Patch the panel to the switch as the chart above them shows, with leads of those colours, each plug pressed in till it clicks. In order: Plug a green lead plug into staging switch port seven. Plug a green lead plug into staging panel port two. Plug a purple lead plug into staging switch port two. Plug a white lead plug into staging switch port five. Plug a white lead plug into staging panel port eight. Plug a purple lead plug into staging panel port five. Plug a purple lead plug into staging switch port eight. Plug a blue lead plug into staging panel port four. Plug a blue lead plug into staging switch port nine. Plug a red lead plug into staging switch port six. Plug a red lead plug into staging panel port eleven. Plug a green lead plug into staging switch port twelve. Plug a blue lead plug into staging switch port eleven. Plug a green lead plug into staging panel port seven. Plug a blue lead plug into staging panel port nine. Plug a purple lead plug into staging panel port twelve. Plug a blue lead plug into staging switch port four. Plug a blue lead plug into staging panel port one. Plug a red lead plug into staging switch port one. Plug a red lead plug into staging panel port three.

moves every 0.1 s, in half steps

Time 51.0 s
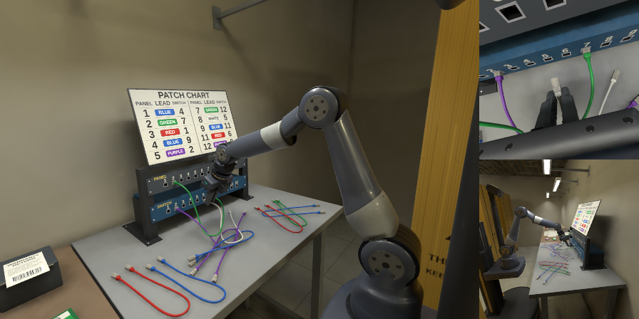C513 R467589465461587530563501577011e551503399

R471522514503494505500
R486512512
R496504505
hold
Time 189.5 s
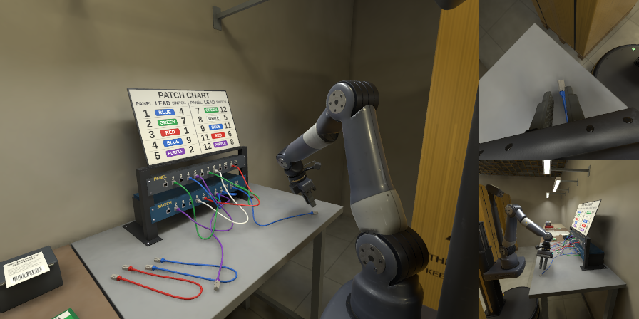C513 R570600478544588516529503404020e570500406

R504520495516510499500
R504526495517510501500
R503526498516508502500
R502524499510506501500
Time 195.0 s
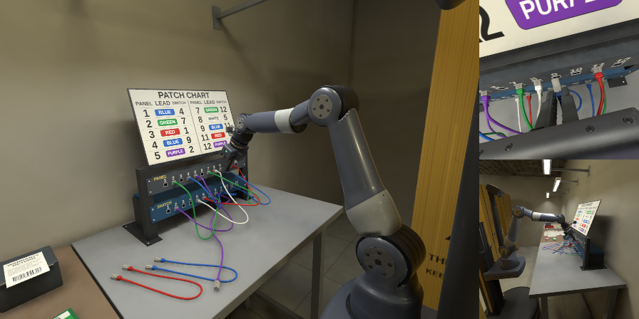C513 R483564493457583536563498578011e558502406

R498502504
R499506503
R503504505
R505502508
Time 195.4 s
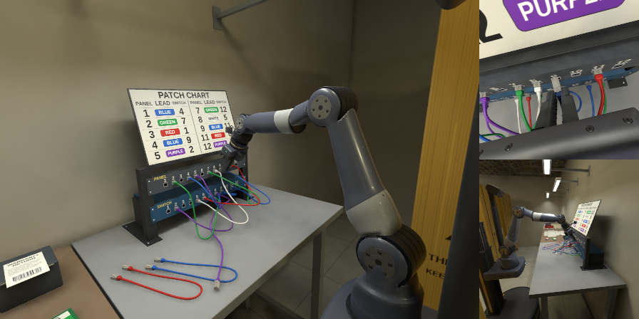C513 R483564493457583536563498578011e558503406

R501500509498504497500
R496498505496508493500
R492496505495512492500
R488494508493514493500
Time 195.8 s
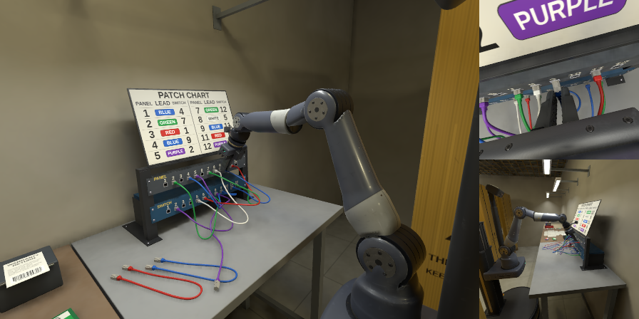C513 R482564494463586535566498575011e556504408

R486496512495508496500
R484498515
R483498518
R483498518504502502500
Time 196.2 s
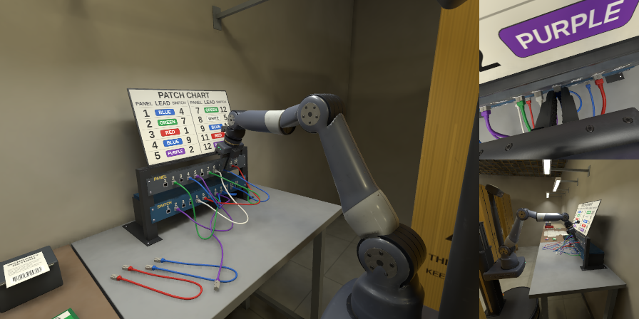C513 R480563495467588533569499573011e552507411

hold
hold
R494500509
R498500504
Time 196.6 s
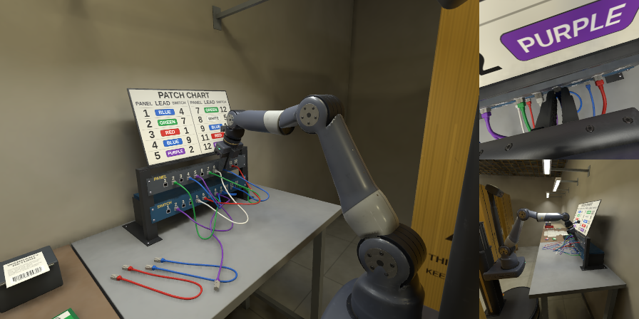C513 R480563495467588534569498572011e552507411

R499500503
hold
hold
R498500504501500502510
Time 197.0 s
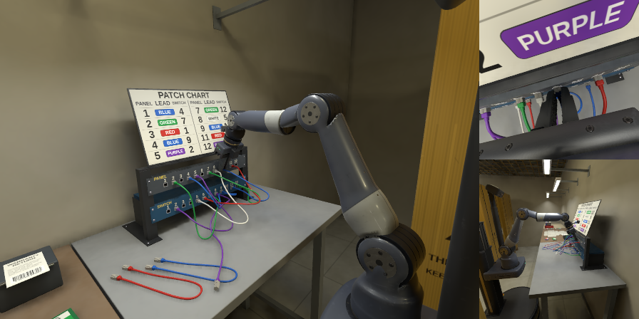C513 R480564495466588535569498572011e553506411

R498500504501500502509
hold
hold
R507488496
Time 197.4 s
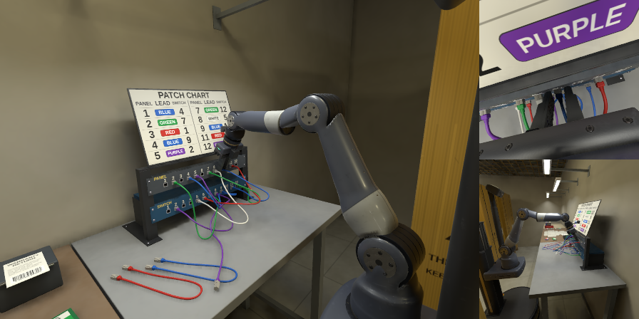C513 R480564496466587535569498572020e553506411

R512470490
R516458470498492501500
R513456446497478502500
R504468423492464503504
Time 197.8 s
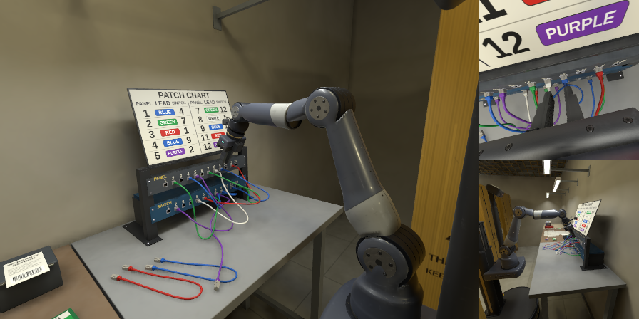C513 R482555487461587529561500580020e557503406

R495490408489452505500
R488508402488444503506
R486512399487442502500
R488514398487442502503
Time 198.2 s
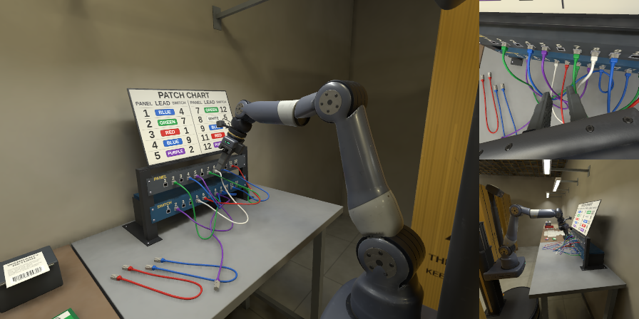C513 R479557466453588504524509597029e561500400

R490516397486440500500
R491520398486440497500
R491528398486440497500
R493534399485440495500
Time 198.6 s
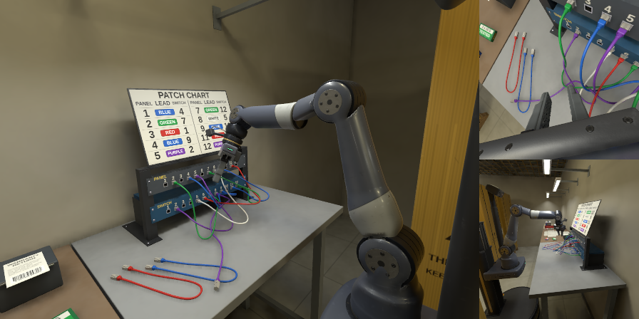C513 R477562444459588475479518596029e559500399

R496538400487442494500
R496542402488442493500
R497546404490442492500
R499548407492444491500
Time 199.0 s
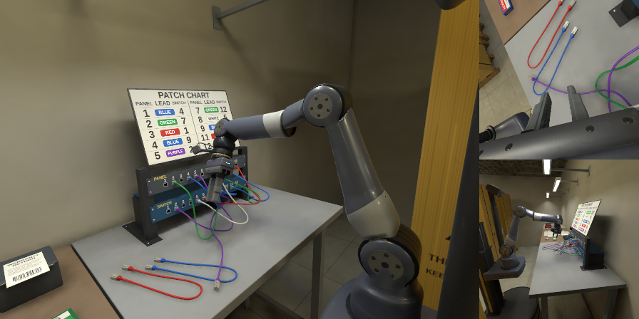C513 R476572423480587455442527577029e553502399

R502550408491444489500
R500550409492442488500
R499548412493442490500
R499548412495444489500
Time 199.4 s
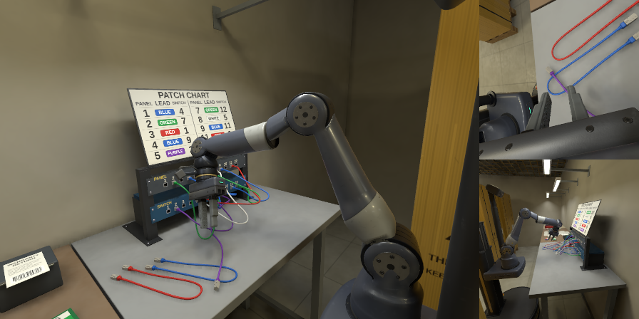C513 R476583403509585448418536544029e542506397

R501550413497444488500
R503548421498448489500
R508546435499456491500
R512542456498470494500
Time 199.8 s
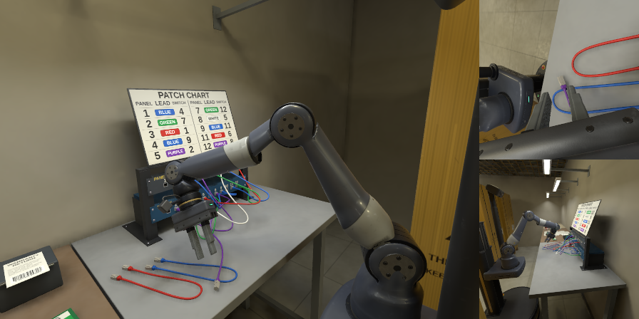C513 R476594387534582455411544512029e531511391

R516540477499484498500
R514528493500496500500
R509510499
hold
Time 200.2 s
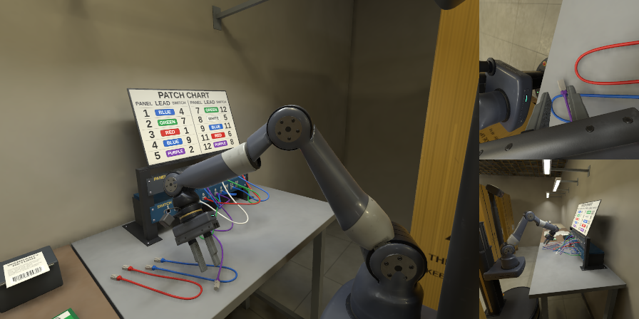C513 R479599385536582456411544508029e529513390

hold
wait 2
R507512500502498506490
R512528500502496513500
R513532498502496513500
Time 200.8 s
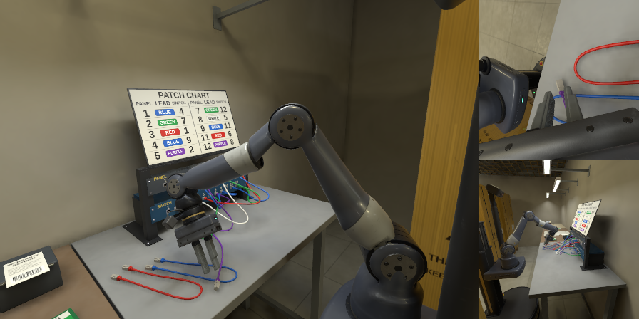C513 R479602385533584457409540507019e530511390

R513530498501498509500
R512528500
R512522500
R508512502
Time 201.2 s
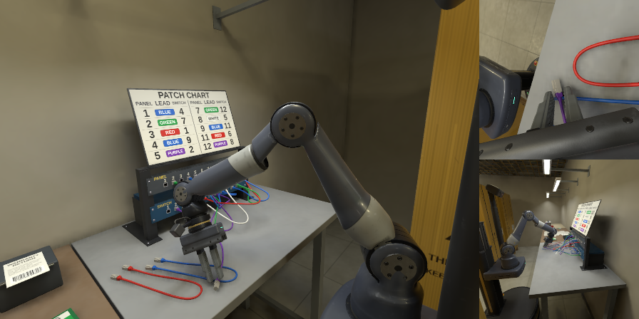C513 R481607385530585457407536507019e531511390

R507512500500500500482
hold
hold
hold
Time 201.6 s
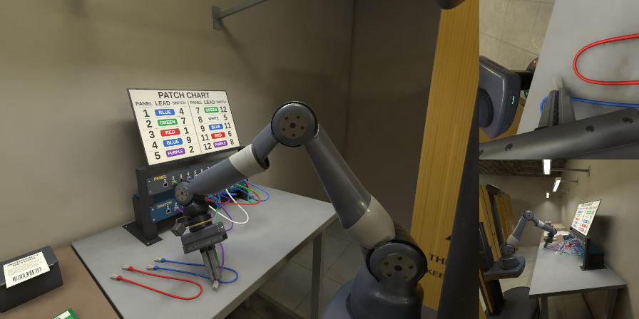C513 R482607386529586457407535507000e531511390

R506514494
hold
hold
hold
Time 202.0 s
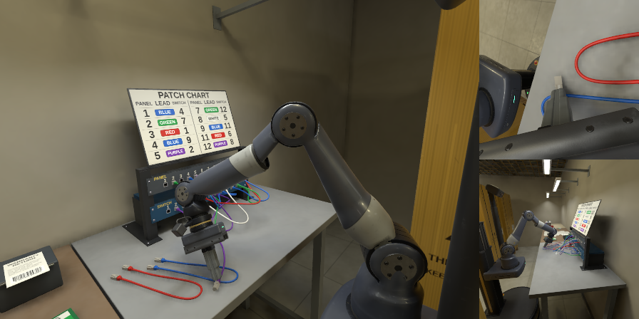C513 R482607386530585457407536506000e531511390

R492492496501500502523
R485472495
R484458498
R487456502
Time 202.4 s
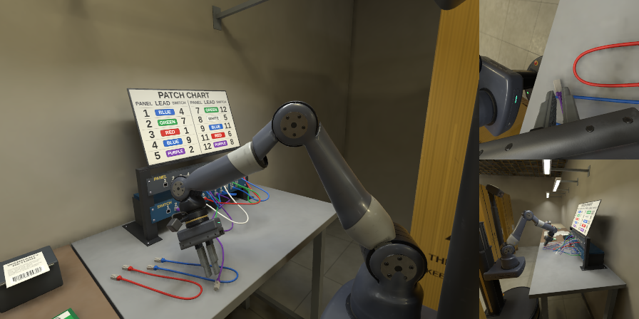C513 R479602385530586458407535506017e532510389

R492472503
hold
hold
hold
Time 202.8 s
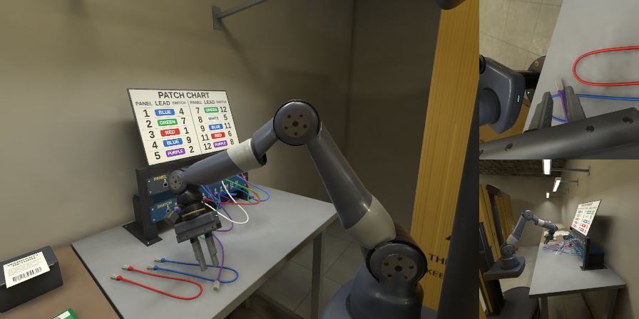C513 R478599385530586458407535506023e532510389

hold
hold
R503500501
hold
hold
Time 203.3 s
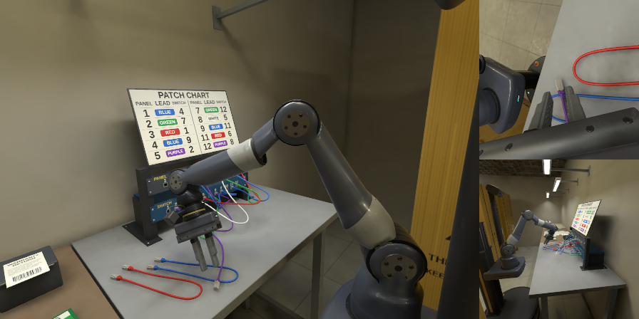C513 R478599385530586458407535506023e532510389

R507512500496506505495
R513524498493510507500
R516528499494510509500
R516530499496508508500
